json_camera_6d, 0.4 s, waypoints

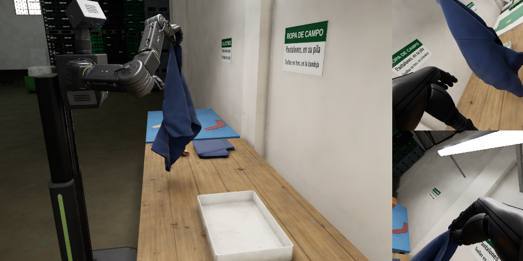R -98 -407 1269, 26 50 83, 24 -86 44, 0, tips 11 33 105, 19 42 105, 4 43 106, -11 38 103, -23 40 92. L -240 -234 1617, 29 96 6, -75 19 63, 81, tips 13 10 103, 18 -89 104, 3 -90 105, -11 -90 102, -24 -88 86. Base. Camera 1470, -1 -96 -28
{"right": {"position": [-0.098, -0.407, 1.269], "rotation": [-0.933, -0.086, 0.349, 0.245, -0.864, 0.441], "gripper": 0.000, "thumb": [0.011, 0.033, 0.105], "index": [0.019, 0.042, 0.105], "middle": [0.004, 0.043, 0.106], "ring": [-0.011, 0.038, 0.103], "little": [-0.023, 0.040, 0.092]}, "left": {"position": [-0.240, -0.234, 1.617], "rotation": [-0.590, 0.224, -0.776, -0.754, 0.189, 0.629], "gripper": 0.081, "thumb": [0.013, 0.010, 0.103], "index": [0.018, -0.089, 0.104], "middle": [0.003, -0.090, 0.105], "ring": [-0.011, -0.090, 0.102], "little": [-0.024, -0.088, 0.086]}, "base": [0.000, 0.000, 0.000]}

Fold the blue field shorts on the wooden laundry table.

{"right": {"position": [-0.095, -0.404, 1.258], "rotation": [-0.875, -0.121, 0.468, 0.331, -0.855, 0.398], "gripper": 0.000, "thumb": [0.017, 0.067, 0.086], "index": [0.015, 0.022, 0.095], "middle": [0.004, 0.032, 0.100], "ring": [-0.011, 0.038, 0.102], "little": [-0.023, 0.040, 0.092]}, "left": {"position": [-0.241, -0.234, 1.617], "rotation": [-0.590, 0.225, -0.775, -0.754, 0.189, 0.629], "gripper": 0.081, "thumb": [0.013, 0.010, 0.103], "index": [0.018, -0.089, 0.104], "middle": [0.003, -0.090, 0.105], "ring": [-0.011, -0.090, 0.102], "little": [-0.024, -0.088, 0.086]}, "base": [0.000, 0.000, 0.000]}
